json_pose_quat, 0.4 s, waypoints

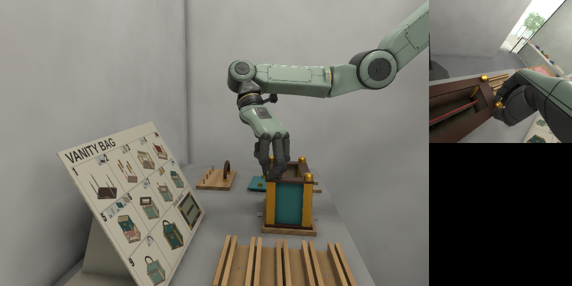R 626 199 156, 0 0 -100, -56 83 0, 14, tips 19 39 148, 31 72 151, 8 71 150, -13 48 77. Base. Camera 616 1001 373, 18 -97 -18, -98 -18 -1
{"arm": {"position": [0.626, 0.199, 0.156], "rotation": [0.001, 0.295, -0.955, -0.001], "gripper": 0.014, "thumb": [0.019, 0.039, 0.148], "index": [0.031, 0.072, 0.151], "middle": [0.008, 0.071, 0.150], "ring": [-0.013, 0.048, 0.077]}, "base": [0.000, 0.000, 0.000]}

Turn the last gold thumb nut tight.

{"arm": {"position": [0.627, 0.199, 0.155], "rotation": [0.002, 0.105, -0.995, -0.001], "gripper": 0.001, "thumb": [0.021, 0.051, 0.145], "index": [0.030, 0.065, 0.148], "middle": [0.008, 0.066, 0.148], "ring": [-0.013, 0.049, 0.072]}}
